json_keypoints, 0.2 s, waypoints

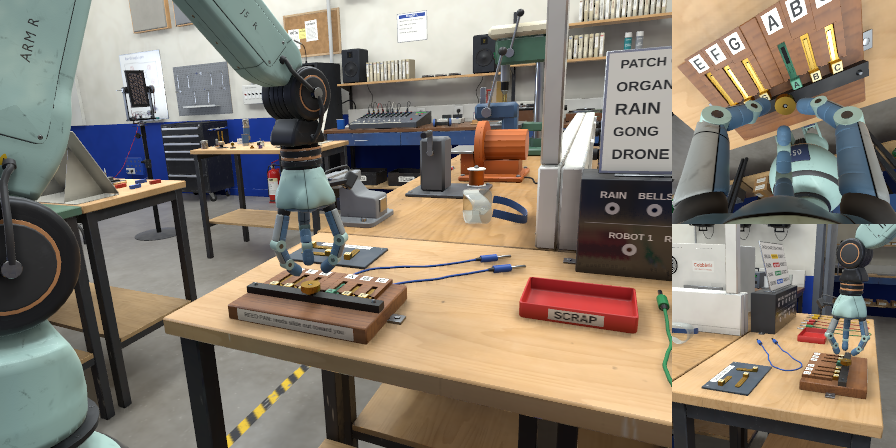R 345 -119 85, 1 0 -100, -84 -55 0, 35, tips 0 -26 146, 22 13 146, -22 12 146. Base. Camera -289 -466 332, 88 41 -25, 41 -91 -6
{"arm": {"points": [344.5, -118.7, 205.4, 368.1, -104.0, 85.4, 322.2, -134.0, 85.3], "thumb": [0.0, -25.9, 146.1], "index": [21.8, 12.7, 145.9], "middle": [-21.8, 12.5, 145.9]}, "base": [0.0, 0.0, 0.000]}

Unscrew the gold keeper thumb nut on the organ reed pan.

{"arm": {"points": [340.4, -118.7, 184.3, 365.2, -102.9, 64.5, 317.1, -133.4, 64.0], "thumb": [0.0, -26.9, 147.0], "index": [23.6, 13.5, 146.8], "middle": [-23.6, 13.5, 146.8]}, "base": [0.1, 0.1, 0.000]}
